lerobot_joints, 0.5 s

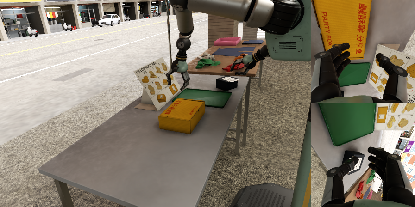R joints 54 88 -122 140 43 -42 48, 418 -332 180, 80 2 -60, 59 17 79, 23, tips 0 -20 144, 23 20 146, 0 20 146, -23 21 146. L joints 110 21 -127 100 -59 1 0, 578 142 208, 21 7 -98, 95 22 22, 66, tips 0 42 145, 23 -41 146, 0 -41 147, -23 -41 147. Torso joints 839. Base. Camera -118 1133 614, 61 -69 -39, -77 -63 -9
{"right_j1.pos": 54.2, "right_j2.pos": 87.7, "right_j3.pos": -121.7, "right_j4.pos": 139.6, "right_j5.pos": 43.4, "right_j6.pos": -41.6, "right_j7.pos": 48.5, "right_grip.pos": 18, "right_thumb_x.pos": 0.0, "right_thumb_y.pos": -20.2, "right_thumb_z.pos": 143.6, "right_index_x.pos": 23.0, "right_index_y.pos": 20.1, "right_index_z.pos": 146.1, "right_middle_x.pos": 0.0, "right_middle_y.pos": 20.4, "right_middle_z.pos": 146.1, "right_ring_x.pos": -23.0, "right_ring_y.pos": 20.6, "right_ring_z.pos": 146.2, "left_j1.pos": 110.1, "left_j2.pos": 21.1, "left_j3.pos": -127.4, "left_j4.pos": 100.0, "left_j5.pos": -58.5, "left_j6.pos": 0.6, "left_j7.pos": 0.0, "left_grip.pos": 52, "left_thumb_x.pos": 0.0, "left_thumb_y.pos": 42.4, "left_thumb_z.pos": 144.7, "left_index_x.pos": 23.0, "left_index_y.pos": -40.9, "left_index_z.pos": 146.2, "left_middle_x.pos": 0.0, "left_middle_y.pos": -40.9, "left_middle_z.pos": 146.9, "left_ring_x.pos": -23.0, "left_ring_y.pos": -40.6, "left_ring_z.pos": 146.8, "t1.pos": 839.3, "forward.pos": 0.0, "left.pos": 0.0, "turn_left.pos": 0.0}

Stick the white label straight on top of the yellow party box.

{"right_j1.pos": 36.2, "right_j2.pos": 77.2, "right_j3.pos": -117.9, "right_j4.pos": 133.6, "right_j5.pos": 80.1, "right_j6.pos": -37.8, "right_j7.pos": 36.6, "right_grip.pos": 21, "right_thumb_x.pos": 0.0, "right_thumb_y.pos": -23.3, "right_thumb_z.pos": 144.6, "right_index_x.pos": 23.0, "right_index_y.pos": 21.1, "right_index_z.pos": 146.1, "right_middle_x.pos": 0.0, "right_middle_y.pos": 21.4, "right_middle_z.pos": 146.1, "right_ring_x.pos": -23.0, "right_ring_y.pos": 21.6, "right_ring_z.pos": 146.2, "left_j1.pos": 110.1, "left_j2.pos": 21.1, "left_j3.pos": -127.4, "left_j4.pos": 100.1, "left_j5.pos": -58.5, "left_j6.pos": 0.6, "left_j7.pos": 0.0, "left_grip.pos": 52, "left_thumb_x.pos": 0.0, "left_thumb_y.pos": 42.3, "left_thumb_z.pos": 144.7, "left_index_x.pos": 23.0, "left_index_y.pos": -41.2, "left_index_z.pos": 146.3, "left_middle_x.pos": 0.0, "left_middle_y.pos": -41.2, "left_middle_z.pos": 146.9, "left_ring_x.pos": -23.0, "left_ring_y.pos": -40.9, "left_ring_z.pos": 146.8, "t1.pos": 839.2, "forward.pos": -0.1, "left.pos": -0.1, "turn_left.pos": 0.0}
